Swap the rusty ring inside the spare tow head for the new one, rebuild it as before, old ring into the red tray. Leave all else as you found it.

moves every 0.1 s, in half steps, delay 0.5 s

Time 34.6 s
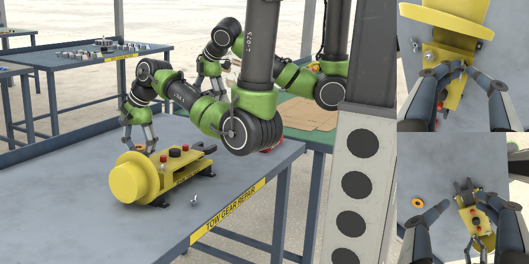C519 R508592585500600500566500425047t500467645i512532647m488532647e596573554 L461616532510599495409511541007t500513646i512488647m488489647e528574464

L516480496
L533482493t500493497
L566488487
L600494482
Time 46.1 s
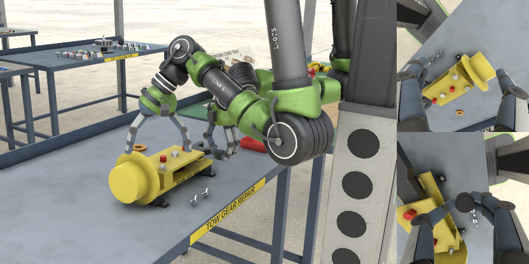C519 R518623544500600500572500431024t500481643i512522646m488524646e610571564 L476598500500600500402500480126t500573645i512428647m488428646e547569442

R500518500t500527487i500471487m500472488
Rm500472489
hold
hold
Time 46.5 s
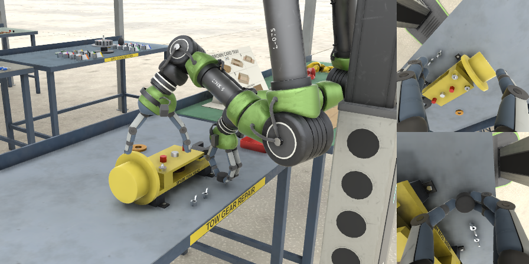C519 R519638544501600500572499431024t500481643i512522646m488524646e610571564 L476598500500600500402500480126t500573645i512428647m488428646e547569442

Ri500472488
hold
Rt500514495i500485495m500485496
Rt500499500i500499500m500499500
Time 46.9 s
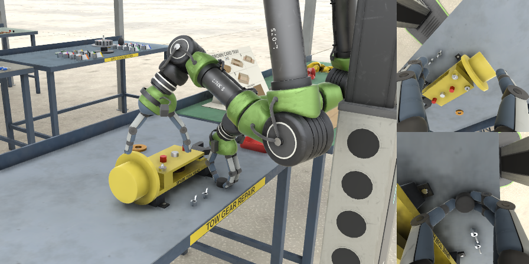C519 R519640544501600500572499431025t500481643i512522646m488524646e610571564 L476598500500600500402500480126t500573645i512428647m488428646e547569442

R502500499t500499500i500501500m500501500
Rt500498500i500503500m500503500
Rt500498500i500504500m500504500
Rt500492500i500510500m500509500
Rt500483501i500517500m500516500
Rt500486501i500518500m500517500
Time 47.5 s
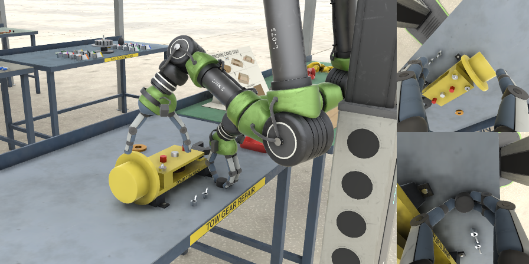C519 R519640544501600500572499431028t500478644i512522646m488524646e610571564 L476598500500600500402500480126t500573645i512428647m488428646e547569442

Rt500491501i500515499m500514499
Ri500510500m500509500
R500490500i500502500m500501500 L502500508500504500500
R500476500t500498501i500496501m500495501 L503500521500510500500
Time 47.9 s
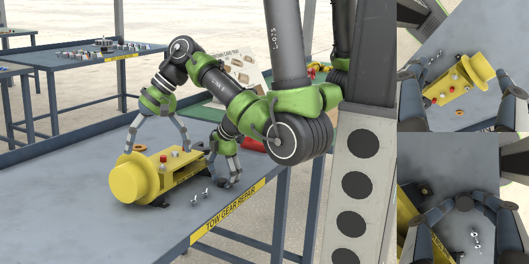C519 R519640544501600500572499431043t500470644i512530646m488532646e610571564 L476598500500600500402500480126t500573645i512428647m488428646e547569442

R500450500i500493500m500493500 L504502544500522500500
R502422499t500499500 L508502569500536500500
R501400502m500497500 L511502595500550500500
R501388509 L513504615500560500500
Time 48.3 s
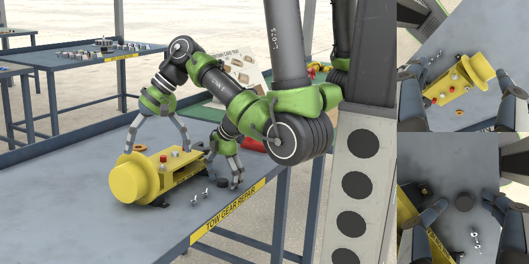C519 R519640544501600500572499431066t500462645i512545646m488545646e610571564 L476598500500600500402500480126t500573645i512428647m488428646e546569442

R499392526500502500500 L514504628500566500500
R499410554500504500500 L514504633500570500500
R498434584502506499500 L515504627502566499500
R497458612502508499500 L513506615502560499500
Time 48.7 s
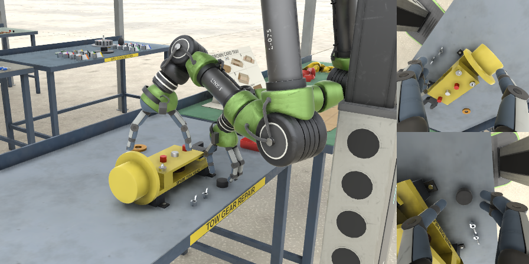C519 R519630544500600500572500431061t500460645i512539646m488539646e611570564 L477599510500600500400500496126t500573645i512428647m488428646e542571444

R498474626502510499500 L512522593502548499500
R497484628500510500500 L508546567502536499500
R497490612501510502500 L508562542502524499500
R499492586 L505566520
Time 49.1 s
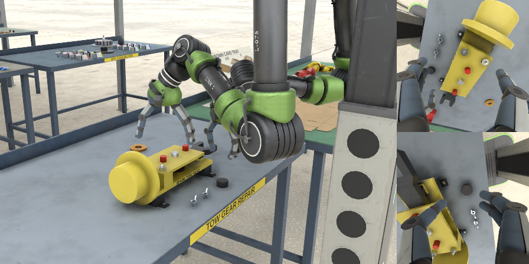C519 R518615551500600500571499430061t500460645i512538646m488538646e613570562 L479600530500600499405500532126t500573645i512428647m488428646e534573453

R500496556503504501500 L502552508
R501496530
hold
hold
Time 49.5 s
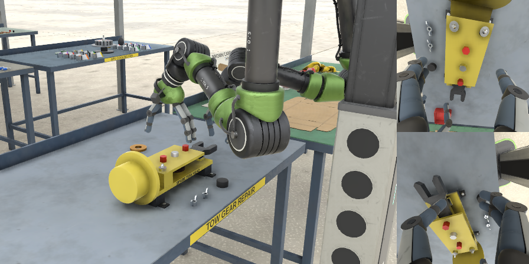C519 R518612570501600499568499426061t500460645i512538646m488538646e614570554 L480605543500600499415501553126t500573645i512428647m488428646e530573459

hold
hold
hold
R502500499
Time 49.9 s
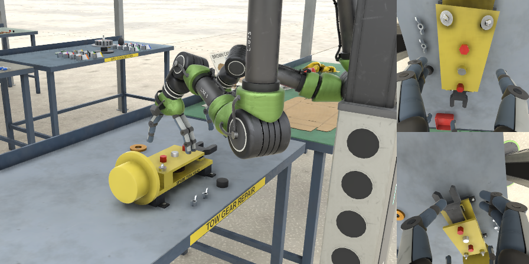C519 R518611578501600500566499425061t500460645i512538646m488538646e613570552 L480612544501600499417501555126t500573645i512428647m488428646e531573458

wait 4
R501500497 L501500497
hold
hold
hold
L500512496501500502500
L500526496
L500542496
L500548496
L501548497
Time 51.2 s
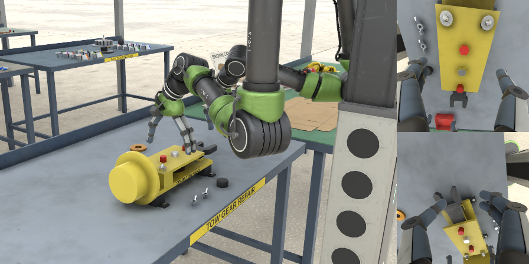C519 R518611578501600500566500425061t500460645i512538646m488538646e613570552 L480612544501600500416501555126t500573645i512428647m488428646e531573458

L501542497
L502528499
hold
L502506499
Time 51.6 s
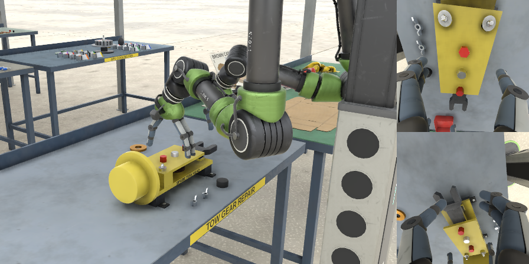C519 R518611578501600500566500425061t500460645i512538646m488538646e613570552 L480616543500600500417500555126t500573645i512428647m488428646e531573456

hold
hold
hold
Lt500495500i500504500m500505500
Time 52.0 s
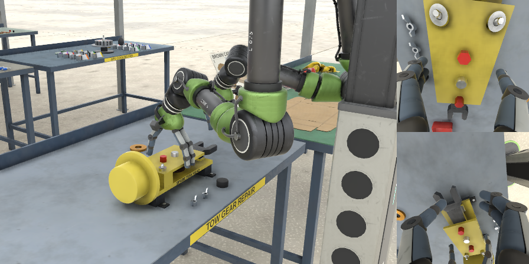C519 R518611578501600500566500425061t500460645i512538646m488538646e613570552 L480623543500600500416500555126t500573645i512428647m488428646e532573456

Lt500494500i500505500m500506500
Li500505500m500506500
Lt500495500i500505500m500505500
Lt500494500i500505500m500505500
Li500504500m500505500
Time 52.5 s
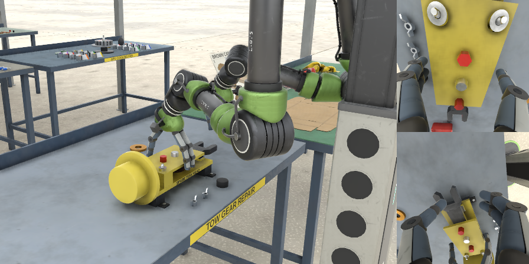C519 R518611578501600500566500425061t500460645i512538646m488538646e613570552 L480623543500600500416500555126t500572645i512429647m488429646e532573456

Li500504500m500501500
Lt500489502i500507502m500508502
Lt500467501i500524502m500525502
Lt500447494i500541500m500542499
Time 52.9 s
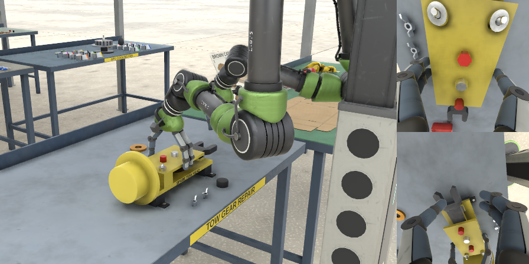C519 R518611578501600500566500425061t500460645i512538646m488538646e613570552 L480623543500600500416500555111t500565645i512436647m488436646e532573456

Lt500442491i500546498m500547498
Lt500442489i500548496m500549496
R501498497 Lt500443489
hold
L503496498
L502492499
L502484499501500502500
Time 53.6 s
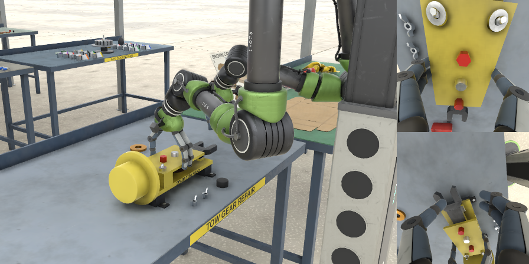C519 R517611578501600500566500425061t500460645i512538646m488538646e613570552 L480623543500600500416500555104t500559645i512438647m488438647e532573456

L502478499
L502470499
L500464500
L502460499
L502462499
L500458500
L500464500
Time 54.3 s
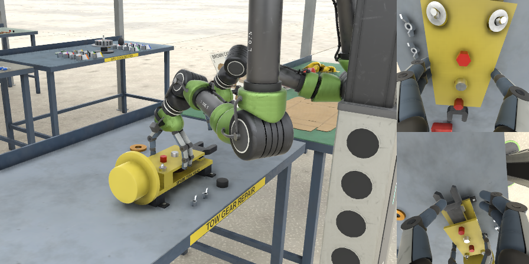C519 R517611578501600500566499425061t500460645i512538646m488538646e613570552 L480623543500600500416500555104t500560645i512438647m488438647e532573456

hold
hold
hold
hold
